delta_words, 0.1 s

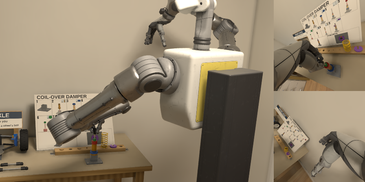R 103 150 1878, 0 100 0, -65 0 76, 104, tips 9 -10 133, 25 112 135, 7 113 135, -11 113 131. L -165 569 1681, 0 100 0, 83 0 -57, 10, tips 16 -37 134, 26 -64 136, 7 -64 136, -11 -44 71. Base. Camera 734, 1 21 98, 100 -6 0

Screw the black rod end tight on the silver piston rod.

Rt500500500 L right 0 cw 5 close 10t501495500i500505500m500505500r500500499 B500500500
